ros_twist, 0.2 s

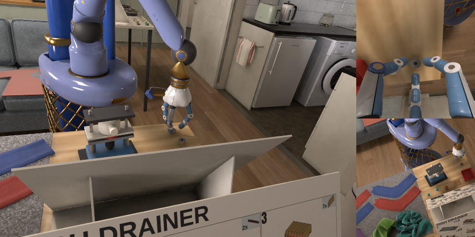R 476 108 835, -1 0 -100, -51 86 0, 36, tips 0 -26 147, 22 13 147, -22 13 146. Base. Camera 980 -381 1285, -61 61 -52, 65 75 12

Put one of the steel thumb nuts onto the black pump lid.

twist: {linear: {x: 0.000, y: 0.000, z: -0.066}, angular: {x: 0.00, y: 0.00, z: 0.00}}
gripper: {position: 0.036}
thumb: {thumb_x: 0.000, thumb_y: 0.000, thumb_z: 0.000}
index: {index_x: 0.000, index_y: 0.000, index_z: 0.000}
middle: {middle_x: 0.000, middle_y: 0.000, middle_z: 0.000}
cmd_vel: {linear: {x: 0.000, y: 0.000}, angular: {z: 0.00}}
